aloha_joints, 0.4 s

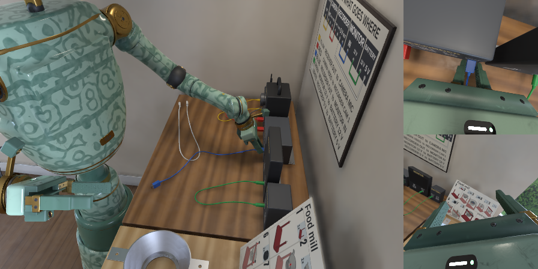R joints -14 41 21 141 -127 44 -58, 418 -272 1247, 87 49 -9, 44 -65 62, 110. L joints 25 32 -26 77 41 -73 58, 544 372 895, 47 14 -87, 32 -95 2, 22. Torso joints 473. Base. Camera 744 -469 1632, -38 69 -62, 89 46 -3
[0.432, 0.558, -0.454, 1.346, 0.721, -1.276, 1.013, 0.20, -0.243, 0.715, 0.359, 2.455, -2.225, 0.775, -1.012, 1.00, 0.473, 0.000, 0.000, 0.000]

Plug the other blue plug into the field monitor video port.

[0.418, 0.572, -0.440, 1.408, 0.749, -1.338, 1.041, 0.32, -0.243, 0.715, 0.359, 2.455, -2.224, 0.775, -1.013, 1.00, 0.473, 0.000, 0.000, 0.000]
